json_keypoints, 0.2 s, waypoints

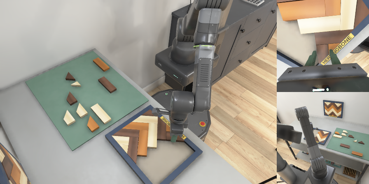R 464 325 40, 0 -1 -100, -70 -72 0, 44. Base. Camera 889 605 855, -42 -52 -74, -78 63 0
{"arm": {"points": [464.1, 325.2, 159.6, 486.6, 347.6, 39.5, 441.8, 301.5, 39.7]}, "base": [0.0, 0.0, 0.000]}

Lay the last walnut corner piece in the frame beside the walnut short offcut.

{"arm": {"points": [464.4, 325.4, 165.6, 490.0, 351.0, 45.5, 438.9, 298.4, 45.7]}}
